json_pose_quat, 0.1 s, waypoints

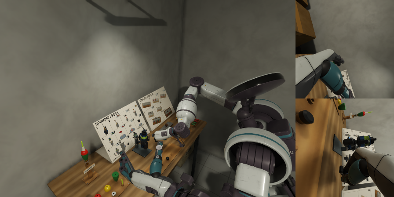R 690 59 51, 62 -42 -66, 65 75 13, 0, tips 19 45 154, 25 64 155, 9 54 80. L 450 531 409, 68 -72 12, -72 -65 24, 119, tips 21 14 152, 30 -130 154, 6 -130 154. Base. Camera 170 866 817, 54 -73 -41, -81 -58 -3
{"right": {"position": [0.690, 0.059, 0.051], "rotation": [0.401, 0.342, 0.846, -0.085], "gripper": 0.000, "thumb": [0.019, 0.045, 0.154], "index": [0.025, 0.064, 0.155], "middle": [0.009, 0.054, 0.080]}, "left": {"position": [0.450, 0.531, 0.409], "rotation": [0.376, 0.635, -0.186, 0.649], "gripper": 0.119, "thumb": [0.021, 0.014, 0.152], "index": [0.030, -0.130, 0.154], "middle": [0.006, -0.130, 0.154]}, "base": [0.000, 0.000, 0.000]}

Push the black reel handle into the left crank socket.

{"right": {"position": [0.642, 0.124, 0.066], "rotation": [0.402, 0.258, 0.877, -0.047], "thumb": [0.023, 0.057, 0.150], "index": [0.026, 0.060, 0.153], "middle": [0.009, 0.056, 0.079]}, "left": {"rotation": [0.373, 0.633, -0.189, 0.652], "thumb": [0.021, 0.013, 0.152]}, "base": [0.000, 0.000, 0.001]}
